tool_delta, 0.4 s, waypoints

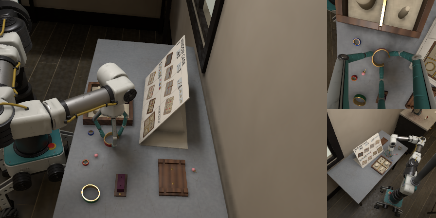R -98 867 741, 0 100 0, 97 0 -25, 56, tips 0 -35 199, 29 17 199, -29 17 199. Base. Camera 1707, 8 68 73, 99 -12 0

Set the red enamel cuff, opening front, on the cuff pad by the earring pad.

R520494450500500526485t500507499i490494498m510494498 B500500500
